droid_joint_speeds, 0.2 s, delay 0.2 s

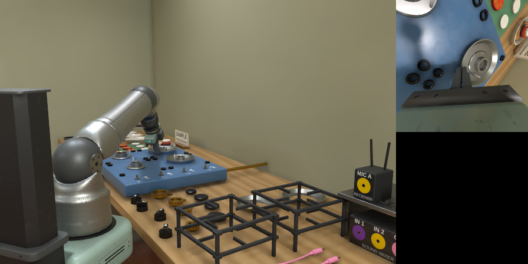R joints -2 68 39 48 -53 46 -62, 827 215 928, 49 8 -87, 85 17 49, 2. Torso joints 535. Base. Camera -657 -598 1307, 91 38 -17, 38 -93 -1

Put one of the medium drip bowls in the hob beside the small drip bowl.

[0.00, 0.01, 0.01, -0.02, 0.01, 0.02, -0.02, 0.88, 0.000, 0.000, 0.000, 0.00]
